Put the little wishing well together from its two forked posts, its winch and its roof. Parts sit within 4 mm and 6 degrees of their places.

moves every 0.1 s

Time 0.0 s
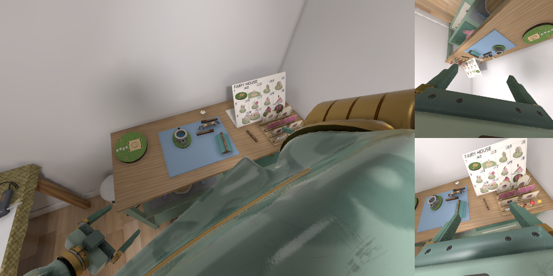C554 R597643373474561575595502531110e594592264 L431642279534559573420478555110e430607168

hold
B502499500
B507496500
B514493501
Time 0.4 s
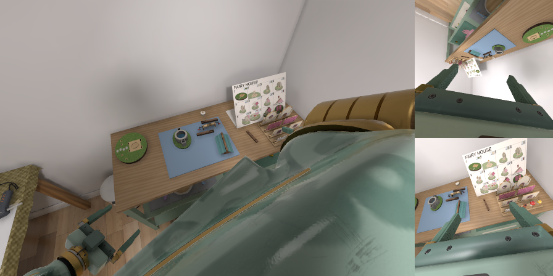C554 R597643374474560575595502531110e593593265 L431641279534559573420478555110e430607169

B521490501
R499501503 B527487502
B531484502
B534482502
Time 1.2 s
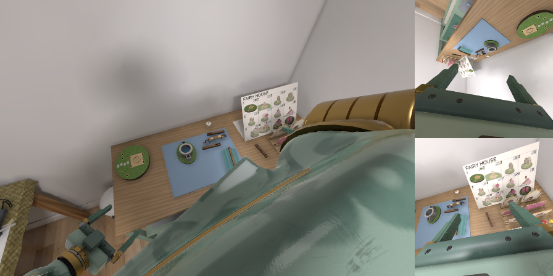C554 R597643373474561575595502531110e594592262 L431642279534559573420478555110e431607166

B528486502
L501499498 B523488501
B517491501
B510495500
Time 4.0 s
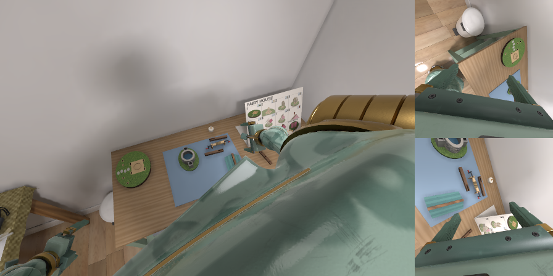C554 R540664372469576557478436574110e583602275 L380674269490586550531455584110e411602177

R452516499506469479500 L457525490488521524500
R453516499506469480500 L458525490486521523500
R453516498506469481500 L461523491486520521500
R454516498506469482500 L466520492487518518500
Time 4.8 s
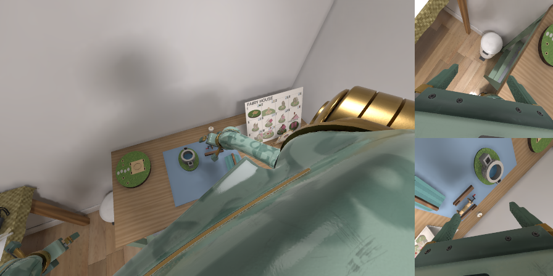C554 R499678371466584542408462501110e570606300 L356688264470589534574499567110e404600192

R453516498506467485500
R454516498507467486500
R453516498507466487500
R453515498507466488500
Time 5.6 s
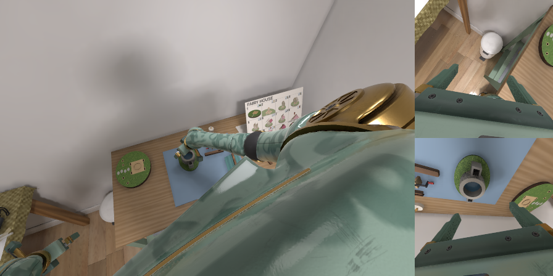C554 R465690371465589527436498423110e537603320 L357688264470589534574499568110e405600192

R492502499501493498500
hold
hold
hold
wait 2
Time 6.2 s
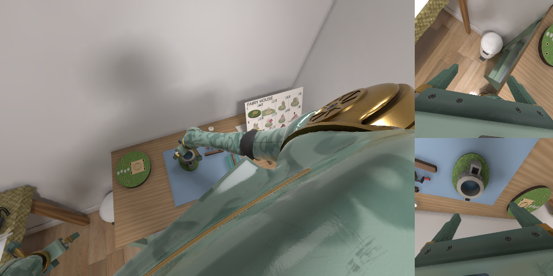C554 R464690370465590527439499421110e534602321 L356688264470589534574499568110e404600192

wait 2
Re504504500 Le500504497
hold
Re507508501 Le498506494
R499498500e508509502 L500498500e497507493
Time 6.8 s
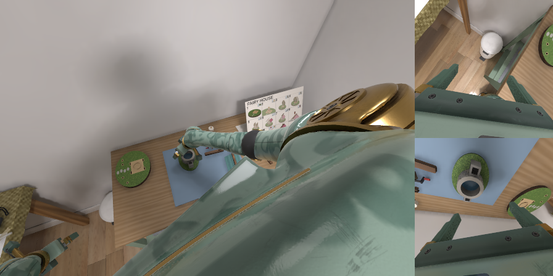C554 R463688370464590527439499421110e535602321 L356686264470589534574499568110e404599191

Re509511502 Le497509492
Re508510502 Le497508493
Re508511502 Le497509493
Re509512502 Le497510493
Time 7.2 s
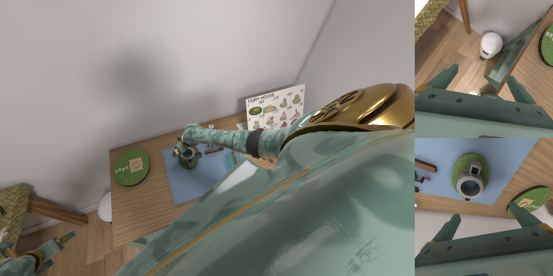C554 R464683370465590527439499421110e539602322 L357681264470589534574499568110e403598187

R500499500e509513502 Le497511492
Re509514503 Le496512492
Re509515503 Le496512492
Re509516503 Le495513492
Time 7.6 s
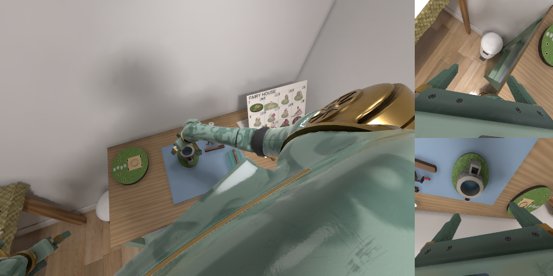C554 R464676370465590526439499421110e543601323 L357674263470589534574499568110e401596184

Re509516504 Le495514492
Re509517504 Le494514492
Re508517504 Le494514493
Re507517504 Le494514493
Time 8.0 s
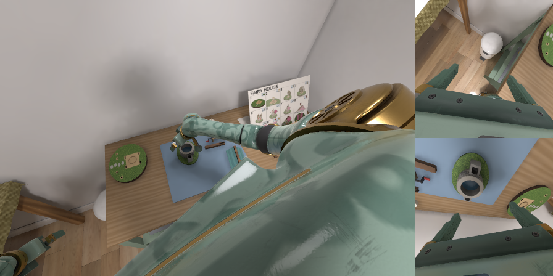C554 R464669370465590527439499421110e546601324 L357667263470589534574499568110e399595180

Re507517505 L500499501e495514494
R500499500e506517505 Le494514494
Re506517505 Le494514495
Re505517505 Le494514495
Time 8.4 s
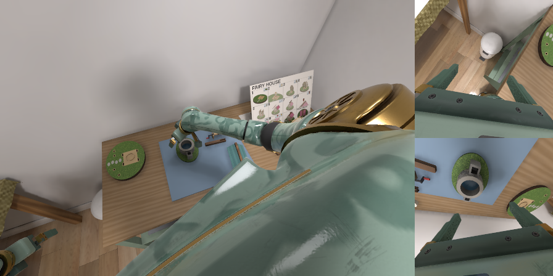C554 R464659369465590526439499421110e550598326 L357656263469589534574499568110e397591177

Re505517506 Le494514495
Re504517506 Le494514495
Re504516506 Le494513496
Re503516506 Le494513497
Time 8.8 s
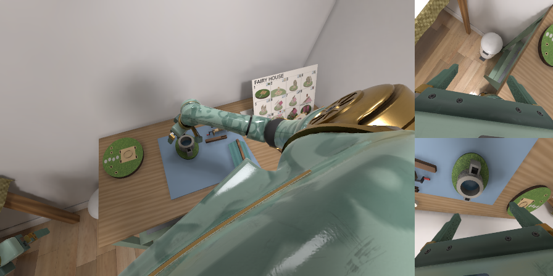C554 R465650369465590526439499421110e552596327 L358647262470589534574499568110e396588174

Re502516506 Le493513497
Re502516506 Le493513497
Re502516507 Le493513498
Re501516507 L500500500e493513498
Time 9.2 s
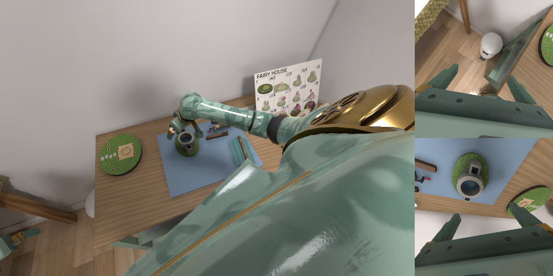C554 R466641368465590526439499421110e554594329 L359638261470589534574499568110e394584172

Re501516507 Le493513498
Re501516507 Le493513499
Re500516508 Le493513499
Re500516508 Le492513499
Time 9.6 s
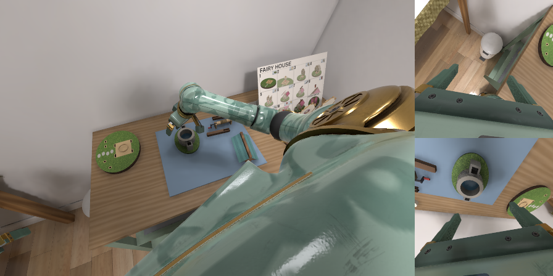C554 R467632367465590526439499421110e556592331 L360629260470589534574499568110e392581170

Re500516508 Le492513500
Re499515509 L499500500e492512500
Re499515509 Le492513500
R500500499501500500500e499515509 Le492512500
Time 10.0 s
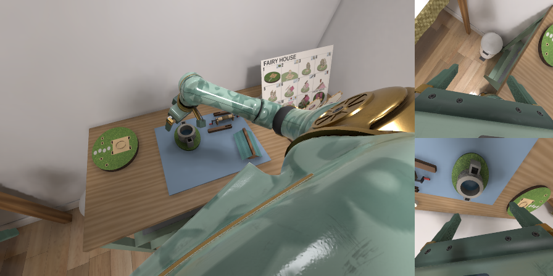C554 R468624365464590526439499421110e557590333 L361621258470589534574499568110e390578168

Re499512508 Le493510501
Re498510507 Le495509501
Re498508506 L500500500e495507501
R500501500e498508505 Le496507501
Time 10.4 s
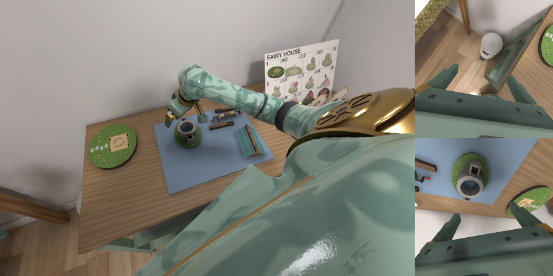C554 R470615363465589527439500421110e558586334 L363613257470589534574499568110e389574166

Re498507505 Le496506501
Re498506505 Le496505501
hold
Re499504503 Le498504501
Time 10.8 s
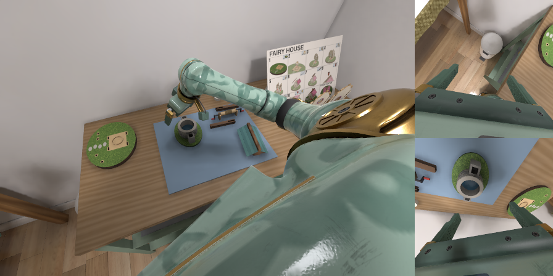C554 R471612362465590527439500421110e558585335 L364609256470589534574499568110e388572166

hold
hold
R500500500e499502501 L500500500e499501501
hold
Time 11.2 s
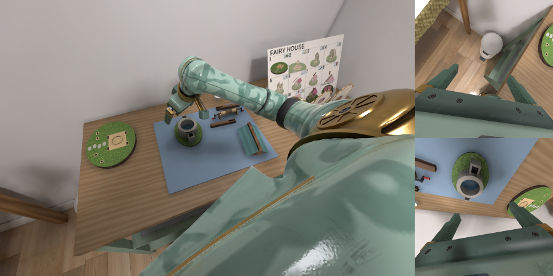C554 R471610362465589527439500421110e558584336 L364608255470589534574499568110e388571165

hold
hold
hold
R506503505500498497485
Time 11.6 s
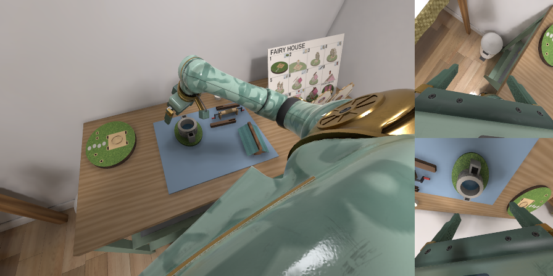C554 R471610362465590527439500421110e558584336 L364608255470589534574499568110e388571165

R512507511500495493471
R522511521501490487500
R530515530501485482486
R537518537500482478500
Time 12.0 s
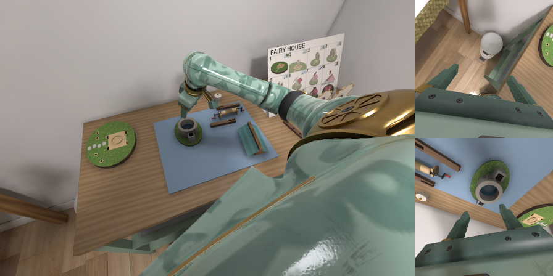C554 R481615372480595523455512412067e560580338 L364608255470589534574499567110e388571165

R541520540499480476485
R543520541497479476500e492493507
R542520541496479476486
R542519540495480477500
